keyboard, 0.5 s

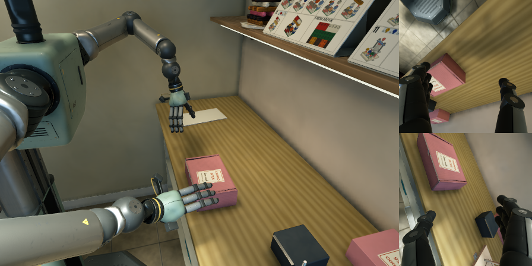R -14 552 538, 63 48 61, 68 -72 -13, 119, tips 0 -69 145, 23 67 147, 0 67 147, -23 67 147. L -63 525 1001, 23 97 -12, 44 1 90, 126, tips 0 76 145, 23 -74 146, 0 -74 146, -23 -74 146. Base. Camera 730, 0 50 86, 100 0 0

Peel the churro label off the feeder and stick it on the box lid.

R> a1 r1 s1 L> s1
